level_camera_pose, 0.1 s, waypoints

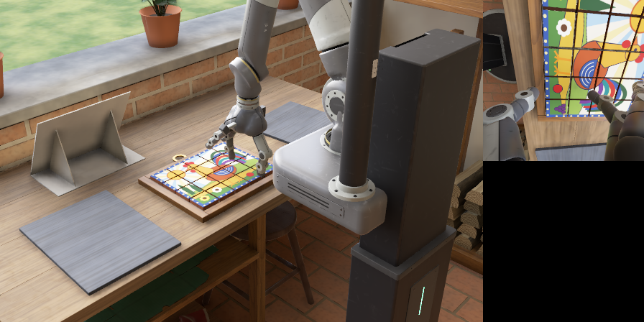R -1 836 1472, -4 100 4, -70 -6 71, 93, tips 0 -59 176, 30 122 159, 0 57 178, -30 124 158. Base. Camera 906, -1 49 87, 100 2 0
R500709618496600504430494571093t500500500i500500500m500500500r500500500 B500500500

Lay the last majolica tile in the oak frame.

R499706618495600505430493571095t500498500i500503498m500501500r500501499
